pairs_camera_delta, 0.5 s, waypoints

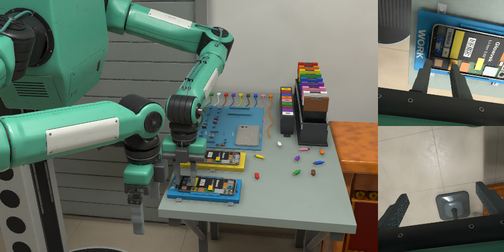R -85 171 882, 3 91 42, 18 -41 89, 110. L -9 147 1177, 2 91 42, 98 5 -17, 31. Base. Camera 666, -3 -91 -41

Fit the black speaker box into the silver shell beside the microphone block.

R: position x=+0 y=+0 z=+0 | L: position x=+0 y=+1 z=+11 grip=-31
